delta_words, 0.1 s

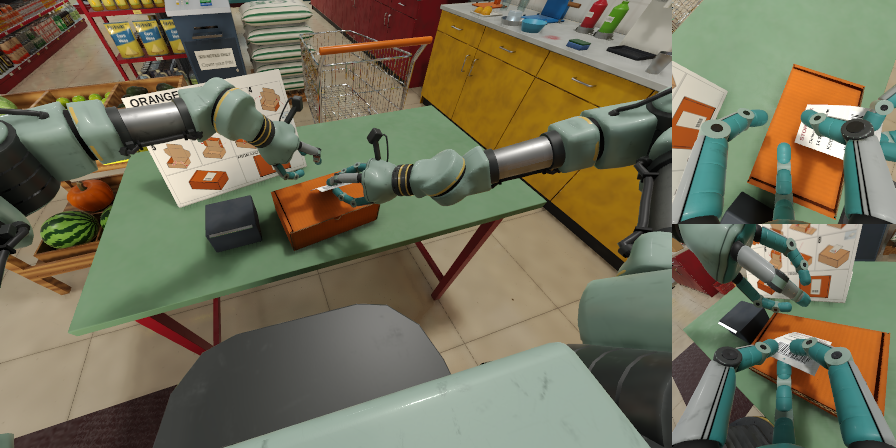R 2 381 434, -79 43 43, 61 66 45, 16, tips 0 -16 147, 14 8 146, -13 8 147. L -75 379 515, 45 77 46, 89 -32 -33, 45, tips 0 30 147, 26 -15 147, -27 -15 147. Base. Camera 547, 0 77 64, 100 0 0

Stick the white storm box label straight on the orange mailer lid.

R left 16 down 5 away 23 tipaway 0 open 1t500500500i500500500m500500500 L right 0t500500500i501500500m500499500 B500500500
